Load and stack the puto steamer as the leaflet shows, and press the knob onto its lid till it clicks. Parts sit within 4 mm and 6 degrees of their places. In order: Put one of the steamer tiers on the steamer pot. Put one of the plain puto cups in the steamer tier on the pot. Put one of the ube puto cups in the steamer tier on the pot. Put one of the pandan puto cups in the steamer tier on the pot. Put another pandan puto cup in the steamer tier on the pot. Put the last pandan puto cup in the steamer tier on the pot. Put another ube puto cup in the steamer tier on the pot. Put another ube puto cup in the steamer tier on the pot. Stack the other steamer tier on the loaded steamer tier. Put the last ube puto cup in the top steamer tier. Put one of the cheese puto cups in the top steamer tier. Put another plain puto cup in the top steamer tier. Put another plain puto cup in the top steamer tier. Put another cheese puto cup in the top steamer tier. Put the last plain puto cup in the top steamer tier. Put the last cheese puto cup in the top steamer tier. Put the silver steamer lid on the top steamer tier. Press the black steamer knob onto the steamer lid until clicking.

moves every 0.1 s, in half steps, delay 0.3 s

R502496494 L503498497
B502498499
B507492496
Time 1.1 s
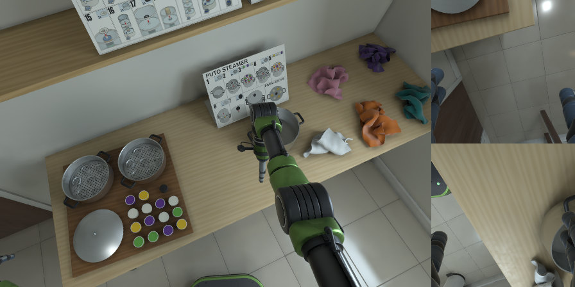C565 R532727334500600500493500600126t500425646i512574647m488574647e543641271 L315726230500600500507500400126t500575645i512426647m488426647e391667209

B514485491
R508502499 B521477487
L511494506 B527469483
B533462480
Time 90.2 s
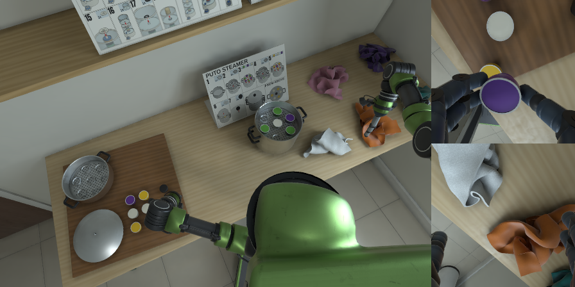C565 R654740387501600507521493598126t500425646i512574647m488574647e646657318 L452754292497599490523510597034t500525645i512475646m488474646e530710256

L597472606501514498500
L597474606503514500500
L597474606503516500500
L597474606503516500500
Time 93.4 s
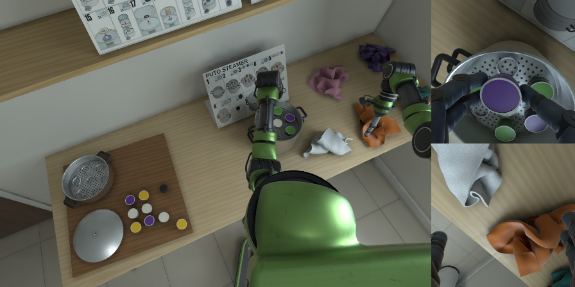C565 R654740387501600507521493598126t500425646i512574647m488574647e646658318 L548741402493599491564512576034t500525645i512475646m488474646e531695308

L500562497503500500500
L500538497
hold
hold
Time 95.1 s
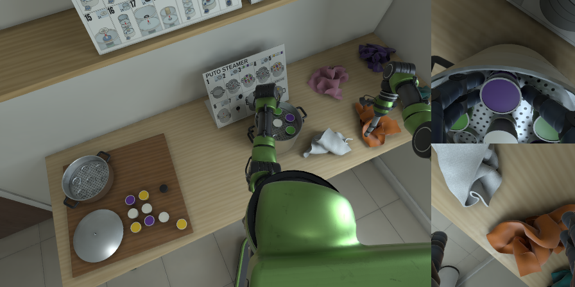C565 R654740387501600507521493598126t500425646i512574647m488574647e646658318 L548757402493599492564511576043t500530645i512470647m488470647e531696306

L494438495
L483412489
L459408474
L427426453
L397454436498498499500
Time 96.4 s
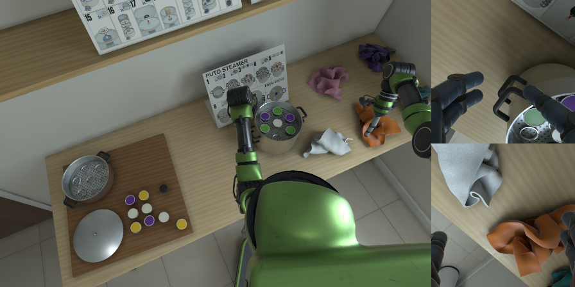C565 R654740387501600507521493598126t500425646i512574647m488574647e646658318 L519740384493599492562510578045t500532645i512470647m488469647e521704291

L373518421499494502500
L375520422499494502500
L375518422500494500500
L375520422500494500500
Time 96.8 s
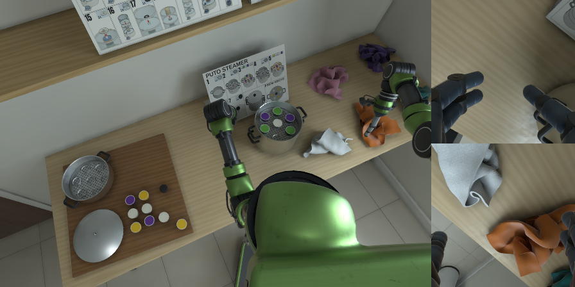C565 R654740387501600507521493598126t500425646i512574647m488574647e646658318 L498743372494600492560510580045t500532645i512470647m488469647e517707282

L375520422500494500500
L375520422499494502500
L375520422499494502500
L375518422500494500500
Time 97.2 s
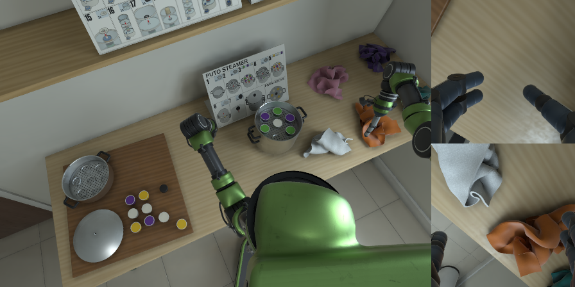C565 R654740387501600507521493598126t500425646i512574647m488574647e646657318 L478746360495600492557509582045t500532645i512470647m488469647e514708277

L373518421500494500500
L373518421500494500500
L375518422499494502500
L375518422499494502500
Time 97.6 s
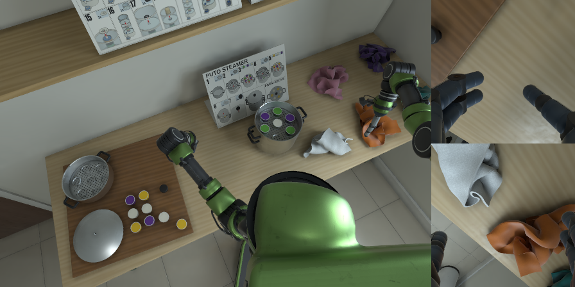C565 R654740387501600507521493598126t500425646i512574647m488574647e646657318 L458750348495600492554509583045t500532645i512470647m488469647e509707275

L376518421499494502500
L376518421
L376518421502496501500
L375520422502496501500
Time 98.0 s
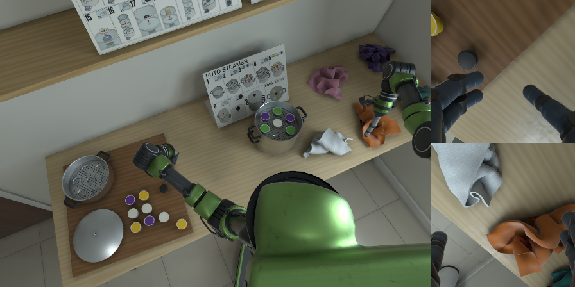C565 R654740387501600507521493598126t500425646i512574647m488574647e646657318 L438753336496600492552509585045t500532645i512470647m488469647e501705275

L375522422502496501500
L381528425500496500500
L387536427499496502500
L406542438
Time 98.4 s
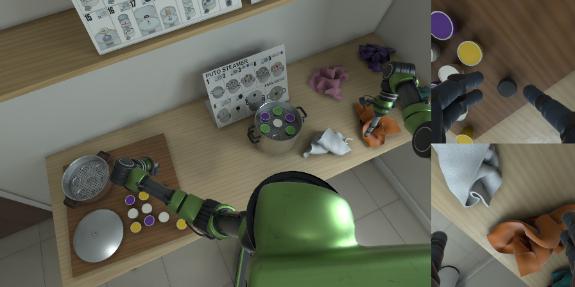C565 R654740387501600507521493598126t500425646i512574647m488574647e646657318 L418756324496600492550509586045t500532645i512470647m488469647e489701275

L429548454
L456540471
L479526485
hold
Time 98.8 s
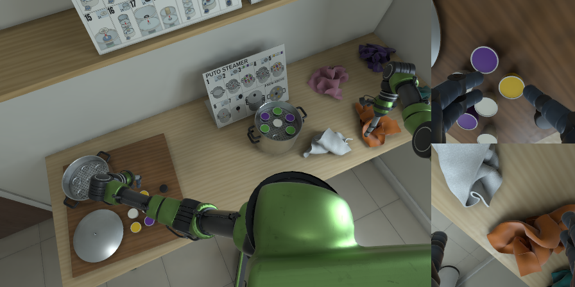C565 R654740387501600507521493598126t500425646i512574647m488574647e646657318 L399762312497600492548509587045t500532645i512470647m488469647e474693274

hold
hold
hold
hold
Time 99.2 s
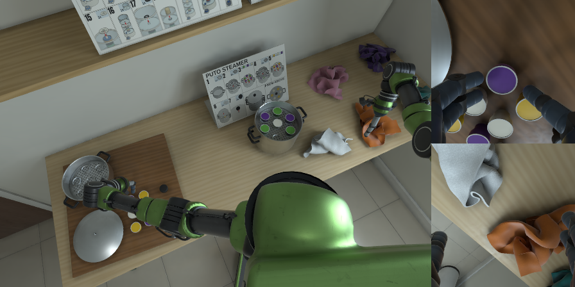C565 R654740387501600507521493598126t500425646i512574647m488574647e646657318 L393768309496600492548509588045t500532645i512470647m488469647e467688274

hold
L501518496503498500500
L501536493
L501548493
L501546496
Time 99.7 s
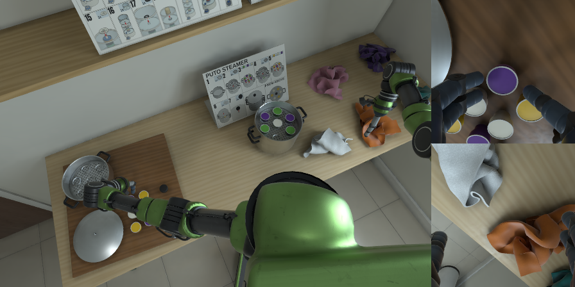C565 R654740387501600507521493598126t500425646i512574647m488574647e646657318 L393768309496600492547509588045t500532645i512470647m488469647e467688274

L501532496
L503516497
hold
hold
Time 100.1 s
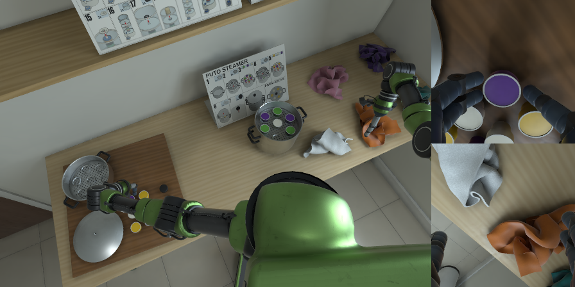C565 R654740387501600507521493598126t500425646i512574647m488574647e646657318 L393775308496600493547508588045t500532645i512470647m488469647e464686274

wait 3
Lt500495500i500505500m500505500
hold
Li500505500m500506500
Li500502500m500502500
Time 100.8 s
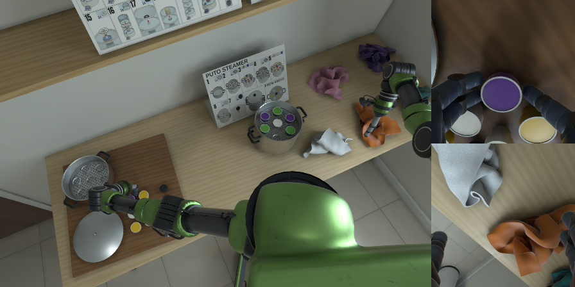C565 R654740387501600507521493598126t500425646i512574647m488574647e646657318 L393777308496600493547508588045t500532645i512470647m488469647e463685275

Lt500494499i500505499m500505499
Lt500489497i500508498m500508498
Lt500487496i500510497m500509497
Lt500487496i500511497m500511497
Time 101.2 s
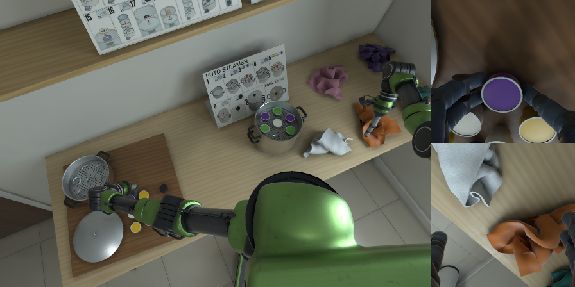C565 R654740387501600507521493598126t500425646i512574647m488574647e646657318 L393777308496600493547508588037t500528645i512474647m488474647e463685275

L501486498t500489497m500510497
L501466498
L509440502i500510497
L522412505i500510498
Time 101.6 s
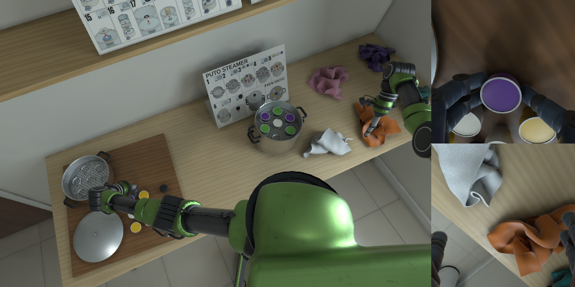C565 R654740387501600507521493598126t500425646i512574647m488574647e646657318 L393777308496600493547508588034t500525645i512475646m488475647e463685275

L550404515500504500500
L579406527500506500500
L606424538498510499500
L624442545498512499500
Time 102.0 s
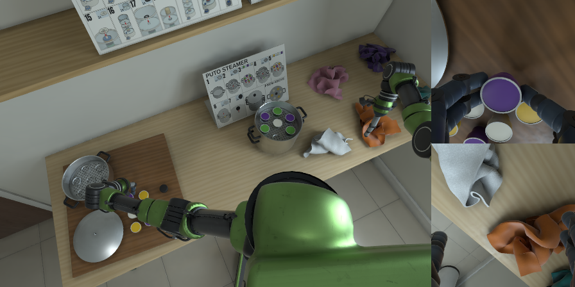C565 R654740387501600507521493598126t500425646i512574647m488574647e646657318 L394767309496600493547508588034t500525645i512475647m488475646e468689273

L632458547498514499500t500490498i500509498m500509498
L635468550500516500500
L637474551500518500500t500491498
L637474551500518500500
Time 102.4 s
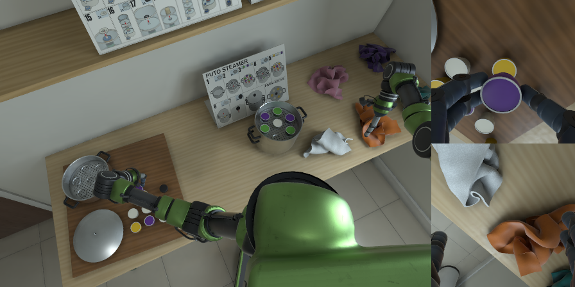C565 R654740387501600507521493598126t500425646i512574647m488574647e646657318 L410755315495600493551509585034t500525645i512475647m488475647e482699273

L638476549498520499500i500508498m500508498
L638476549498520499500t500491498
L638476549500522497500t500492498
L637476551501524498500m500507498
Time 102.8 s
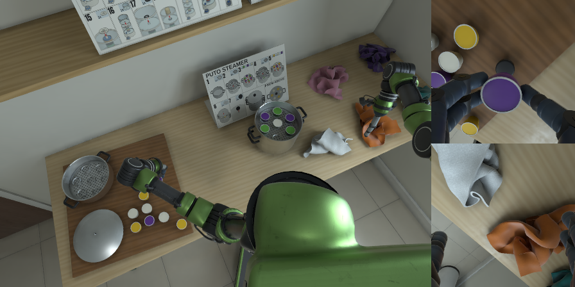C565 R654740387501600507521493598126t500425646i512574647m488574647e646657318 L432751324494600493559509580034t500526645i512475647m488475647e498705272

L637476551501526498500i500507498
L637476551500526500500
L637476551500528500500
L637476551500528500500
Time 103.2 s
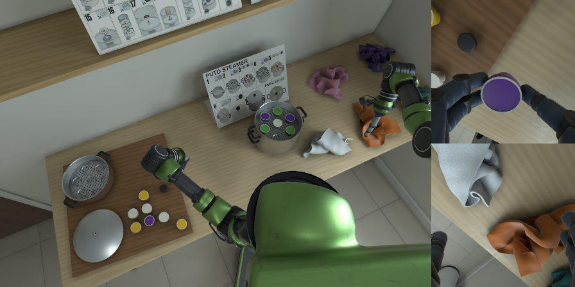C565 R654740387501600507521493598126t500425646i512574647m488574647e646657318 L453748332493600493569510572034t500526645i512475647m488475647e509708270

L637476551500530500500
L635476550501532498500
L635476550500532497500
L635476550500532497500
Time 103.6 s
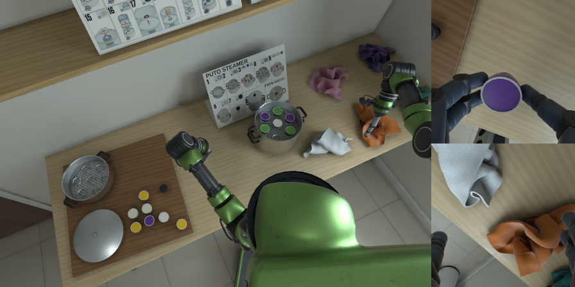C565 R654740387501600507521493598126t500425646i512574647m488574647e646657318 L475744341491599494579511561034t500526645i512475647m488475647e516709268

L637476551500532500500
L637476551500532500500
L637478551500532500500
L637482551501532498500
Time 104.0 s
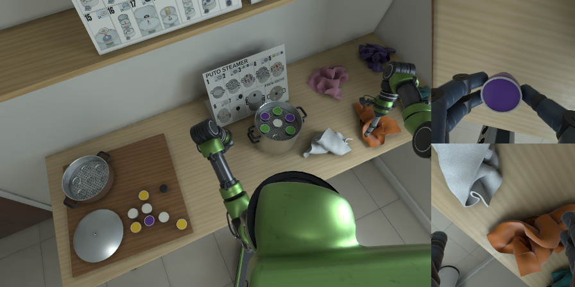C565 R654740387501600507521493598126t500425646i512574647m488574647e646657318 L496741350490599495588511546034t500526645i512475647m488475647e520710269

L637486551501532498500
L637488551501532498500
L638492552501530498500
L638494552501530498500
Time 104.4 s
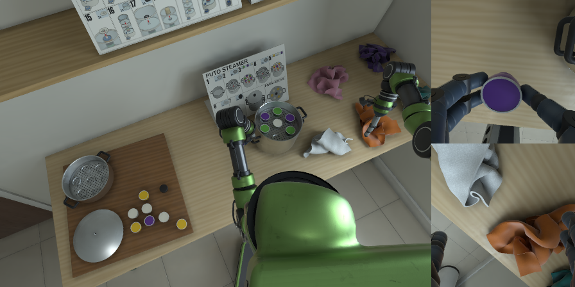C565 R654740387501600507521493598126t500425646i512574647m488574647e646657318 L518738358489599496595512530034t500526645i512475647m488475647e522709274

L634498551501528498500
L629500547501526498500
L613506542500522500500
L590514533500516500500
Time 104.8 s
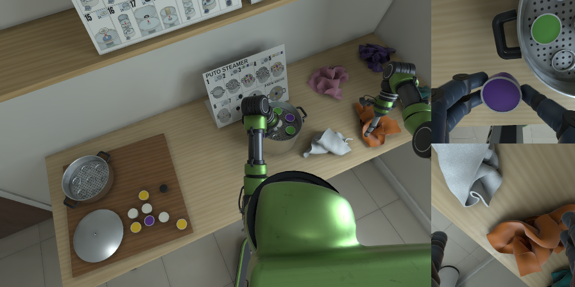C565 R654740387501600507521493598126t500425646i512574647m488574647e645658318 L540737367488599498598512513034t500526645i512475647m488475647e526707282

L562518523501510498500
L534512510501506498500
hold
hold
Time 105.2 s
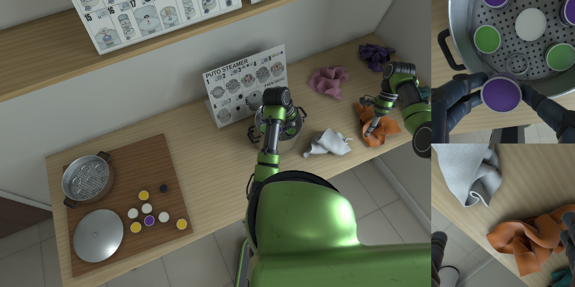C565 R654740387501600507521493598126t500425646i512574647m488574647e645658318 L557738374488599499599512501034t500526645i512475647m488475647e531704291

hold
L498520499
L500542500
L500570500
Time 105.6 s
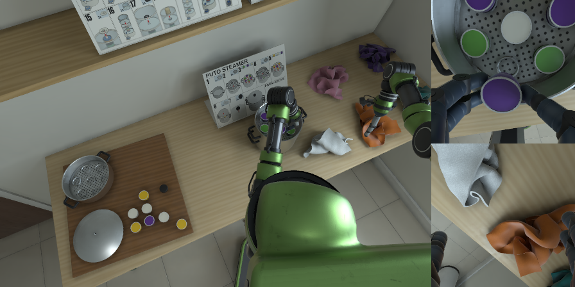C565 R654740387501600507521493598126t500425646i512574647m488574647e646658318 L560739375488599500599512500034t500526645i512475647m488475647e533703292

L501582498
L500578497501500498500
L500562497
L500536497
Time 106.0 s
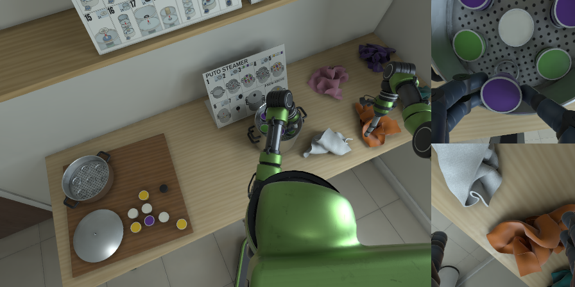C565 R654740387501600507521493598126t500425646i512574647m488574647e646658318 L560746375488599500599512500034t500526645i512475647m488475647e532704292

hold
L500506497
hold
hold
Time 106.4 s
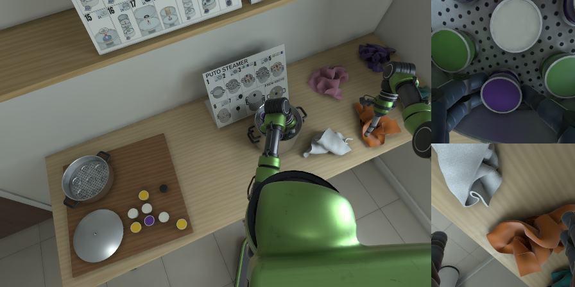C565 R654740387501600507521493598126t500425646i512574647m488574647e646658318 L560756375489599500599511500034t500526645i512475647m488475647e532704290

Lt500491498i500508498
Lt500496499i500504499m500504499
Lt500501500i500501500m500501500
Lt500502500i500498500m500499500
Lt500503500i500497500m500497500
Lt500503500i500496500m500496500
Lt500503500
Li500497500m500497500
hold
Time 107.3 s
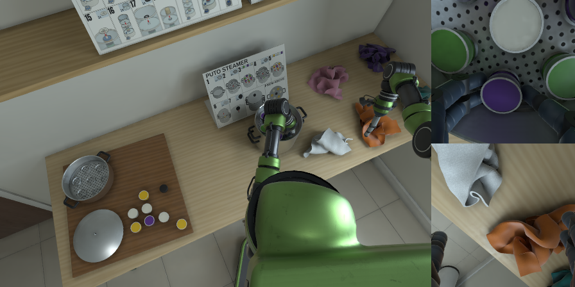C565 R654740387501600507521493598126t500425646i512574647m488574647e646658318 L560757375489599500599511500038t500528645i512473647m488473647e532704290

L500486500t500501500i500499500m500499500
L500464500
L491436498
L478410492
L448408501509500502500
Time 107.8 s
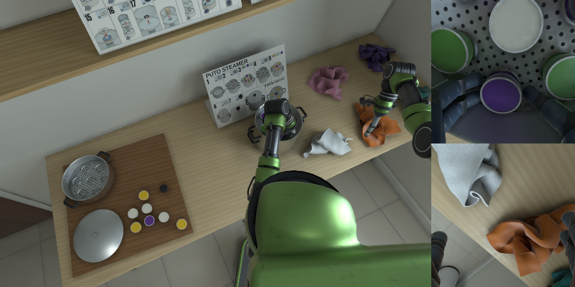C565 R654740387501600507521493598126t500425646i512574647m488574647e646658318 L560756375489599500599511500045t500531645i512469647m488469647e532704290

L408428520523500506500
L374456539538502513500
L354478551546506520500
L346488554550510528500
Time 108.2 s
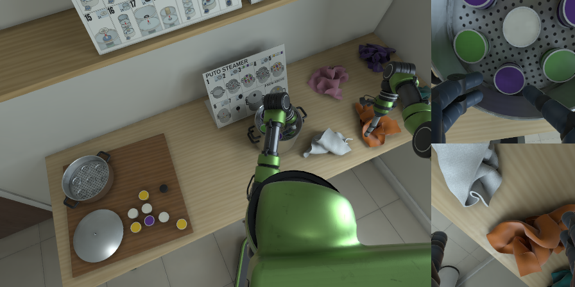C565 R654740387501600507521493598126t500425646i512574647m488574647e646658318 L557745375489599502599511500045t500531645i512469647m488469647e531704290

L343490555550514534500
L341488551549518541500
L342482546547524547500
L342476541545528555500
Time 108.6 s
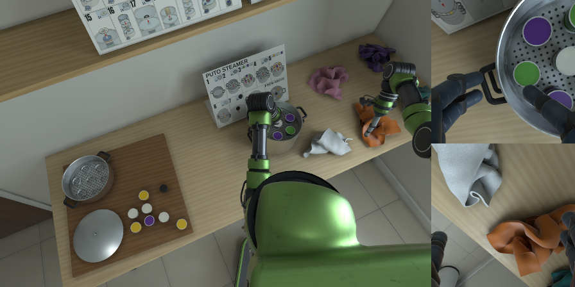C565 R654740387501600507521493598126t500425646i512574647m488574647e646658318 L536739383481595524598519501045t500531645i512469647m488469647e527706286

L343470536541532563500
L341464529537536572500
L340458524532540578500
L339456515524546590500
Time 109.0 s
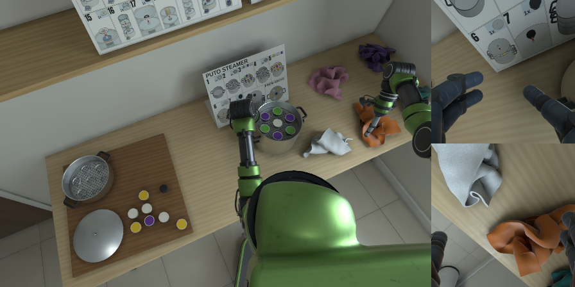C565 R654740387501600507521493598126t500425646i512574647m488574647e646658318 L511737391465579550591541497045t500531645i512469647m488469647e523707281

L340454505515552601500
L345456496503558612500
L351462486491562620500
L361476473476564623500
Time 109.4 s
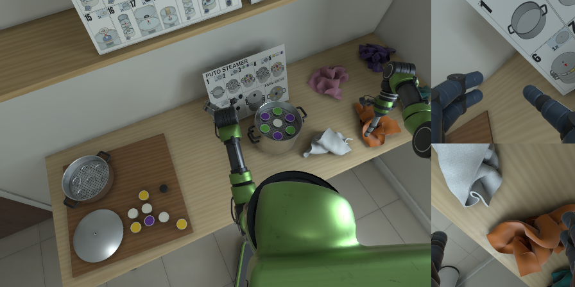C565 R654740387501600507521493598126t500425646i512574647m488574647e646658318 L485730396452551571566575491045t500531645i512469647m488469647e521708276

L372492464460564623500
L378510453447562620500
L381526443436558615500
L380540432427554611500
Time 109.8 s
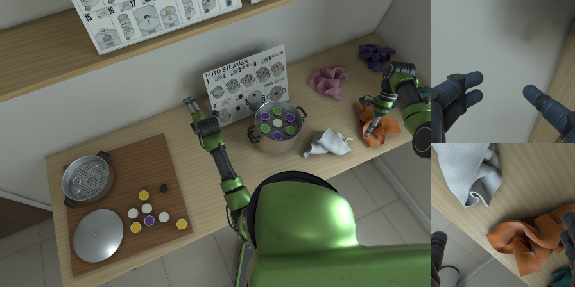C565 R654740387501600507521493598126t500425646i512574647m488574647e646657318 L460723396456522587505597478045t500531645i512469647m488469647e518709273

L376550421417550603500
L375556412412544594500
L375558407413538584500
L376556402413532574500
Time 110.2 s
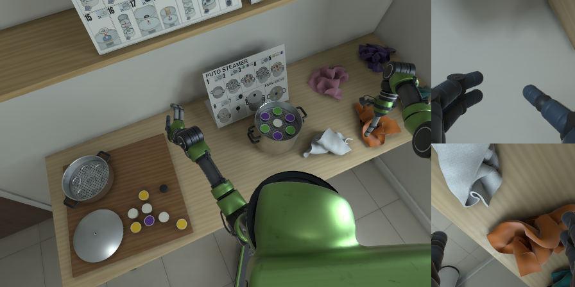C565 R654740387501600507521493598126t500425646i512574647m488574647e646657318 L441726388472528592438568461045t500531645i512469647m488469647e515709272

L375550400415528565500
L378546396414524556500
L378538394417522550500
L379534392419518545500
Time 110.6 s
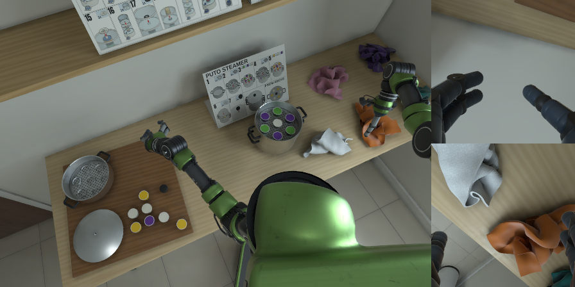C565 R654740387501600507521493598126t500425646i512574647m488574647e646657318 L421736374472555579409511460045t500531645i512469647m488469647e511708273

L379530389421516539500
L380528388424514533500
L381528386424512526500
L385532394433510518500
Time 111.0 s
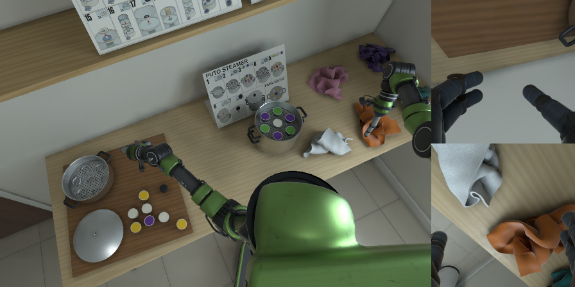C565 R654740387501600507521493598126t500425646i512574647m488574647e646657318 L401744357462576552408469478045t500531645i512469647m488469647e504706275

L390538407444506511500
L407544428462504505500
L427548453477502502500
L455540473
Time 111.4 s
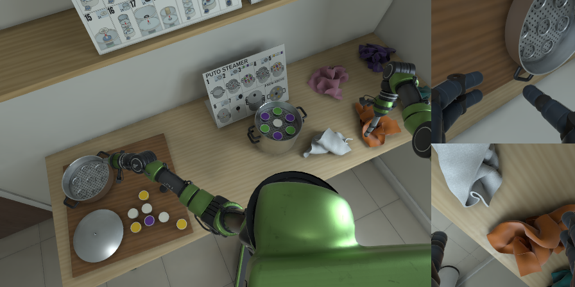C565 R654740387501600507521493598126t500425646i512574647m488574647e646657318 L382749339452585521413451502045t500531645i512469647m488469647e495703278

L477526487
L492510494
hold
hold
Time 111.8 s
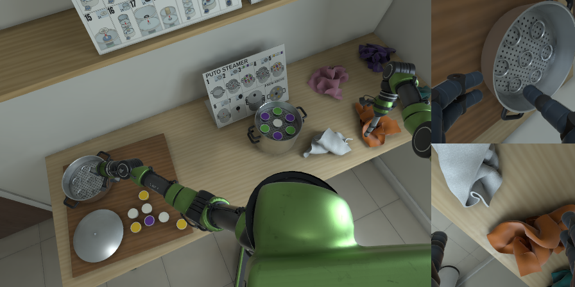C565 R654740387501600507521493598126t500425646i512574647m488574647e646657318 L368757329451587507414450512045t500531645i512469647m488469647e484698281

hold
hold
hold
hold
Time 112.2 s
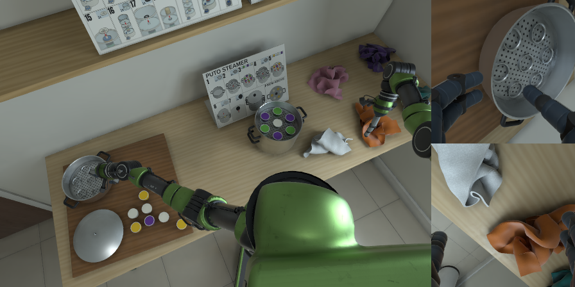C565 R654740387501600507521493598126t500425646i512574647m488574647e646657318 L367759329451587507414450512045t500531645i512469647m488469647e483697281

L504494498
hold
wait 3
L501512496t500492500i500509500m500509500
L501528496t500489500i500512500m500512500
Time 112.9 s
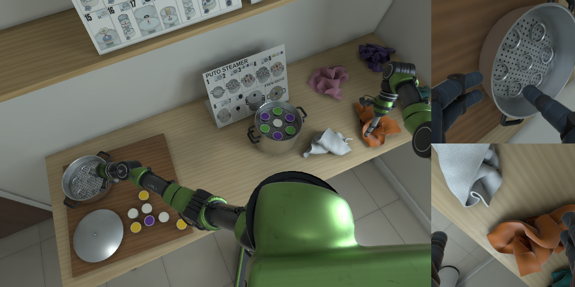C565 R654740387501600507521493598126t500425646i512574647m488574647e646657318 L367758329451587507414450512045t500531645i512469647m488469647e483697281

L501544496t500489500i500512500m500512500
L501552496t500498499i500503499m500502499
L501548496t500494498i500506498m500505498
L503540497t500499500i500501500m500501500
L503524497t500495499i500505499m500505499
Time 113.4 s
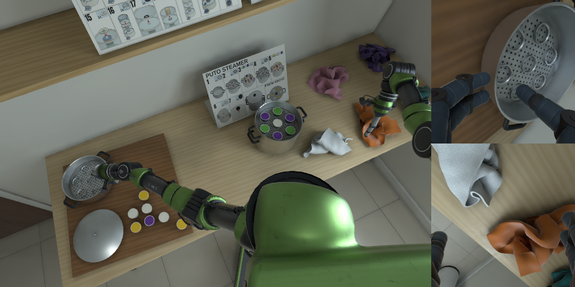C565 R654740387501600507521493598126t500425646i512574647m488574647e646657318 L367762329451587507414450512026t500522645i512479647m488479647e482696282

Lt500492498i500507498m500507498
Lt500500501i500500501m500501500
Lt500500501i500500501m500500501
L501496498t500504502i500496502m500497502
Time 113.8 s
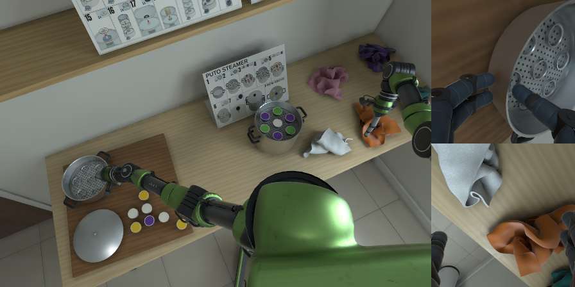C565 R654740387501600507521493598126t500425646i512574647m488574647e646657318 L367769329450587507414450512019t500519644i512483646m488482646e478693283

hold
hold
Lt500496500i500505500m500505500
hold
Lt500496500i500506500m500505500
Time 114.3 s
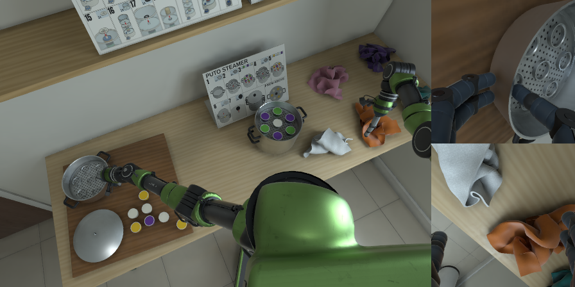C565 R654740387501600507521493598126t500425646i512574647m488574647e646657318 L367770329450587507414450512018t500518645i512483647m488483647e478693284

Lt500496500i500506500m500505500
Lt500496500i500506500m500505500
Lt500496500i500506500m500505500
Lt500501500i500505500m500505500
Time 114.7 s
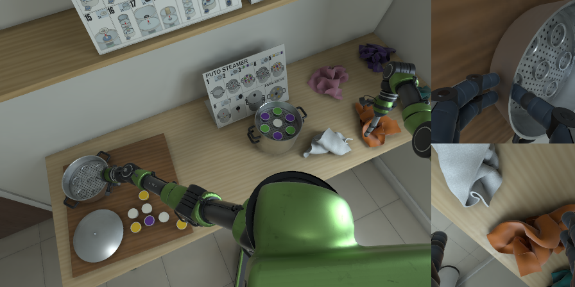C565 R654740387501600507521493598126t500425646i512574647m488574647e646657318 L367770329450587507414450512009t500514645i512488647m488488647e478693284

Lt500495497i500505497m500504498
Lt500483492i500513493m500512494
Lt500473484i500520488m500518489
L503486497t500472483i500522488m500519489
L503468497t500472483
L511442499
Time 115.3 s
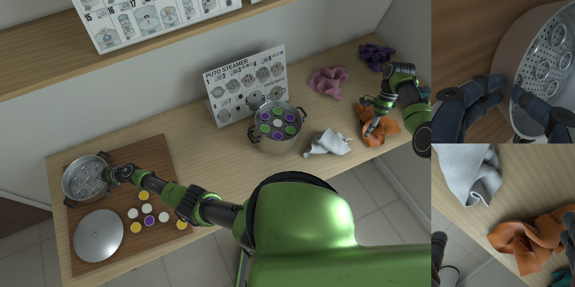C565 R654740387501600507521493598126t500425646i512574647m488574647e646657318 L367770329451587507414450512001t500512645i512493646m488494646e478693284

L526416503m500520489
L560416508500502503500
L598432516500506503500
L627460522500508503500
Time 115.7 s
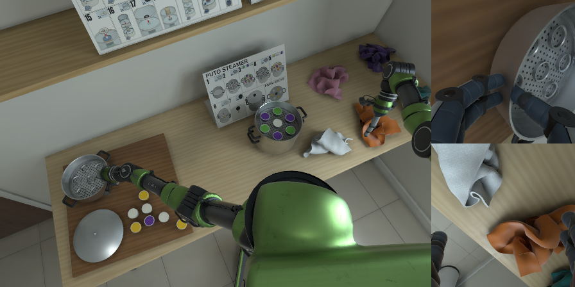C565 R654740387501600507521493598126t500425646i512574647m488574647e646657318 L367767329451587507414451512000t500511645i512494646m488494646e480694283

L641480524500510503500
L646490525500510503500
L647494523500512503500
L647496523500512503500
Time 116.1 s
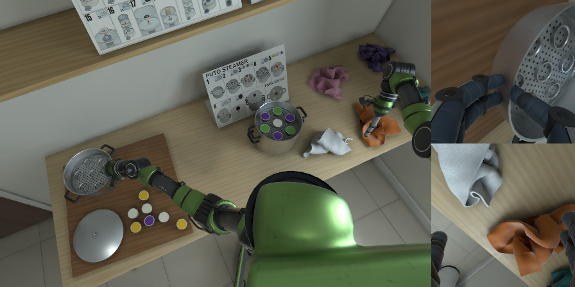C565 R654740387501600507521493598126t500425646i512574647m488574647e646657318 L379757331452587508414451514000t500510644i512493646m488494646e493702278

L647496523500514503500
L650496523502514504500
L650496523502514504500
L650496523502514501500
